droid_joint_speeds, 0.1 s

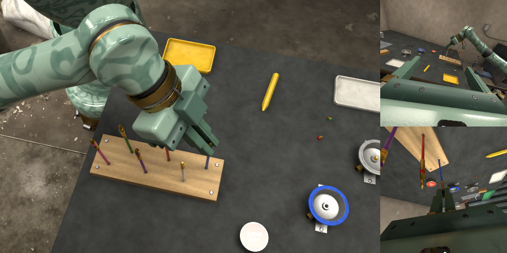R joints 119 27 -71 80 104 -96 56, 732 -107 142, 54 26 -81, -44 90 0, 7. L joints -48 72 101 141 141 -35 172, 455 259 241, 67 -74 -10, -74 -67 6, 110. Torso joints 104. Camera 861 -239 627, -32 24 -92, 60 80 0

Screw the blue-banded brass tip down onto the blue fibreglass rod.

[0.59, -0.63, -0.89, -0.36, 0.17, -0.88, 2.82, 0.96, 0.00, 0.00, 0.03, 0.01, -0.01, -0.01, 0.04, 0.00, -0.003]
